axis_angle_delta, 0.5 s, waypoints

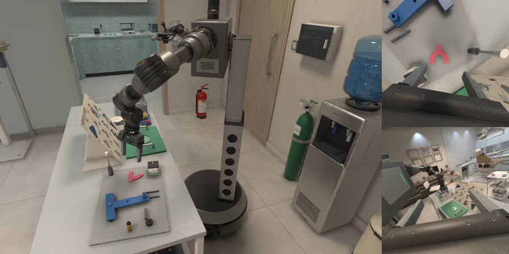R 433 -243 514, -2 100 -7, 100 2 -2, 110. L 334 553 110, 7 15 -99, 95 -32 2, 85. Base. Camera -125 1345 749, 19 -85 -48, -98 -22 0

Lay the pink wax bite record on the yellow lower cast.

right position: 0.1 0.0 0.0
left position: -1.1 5.1 -4.5; rotation: 0.22 0.03 0.97 13.7
base: 0.0 0.0 0.0
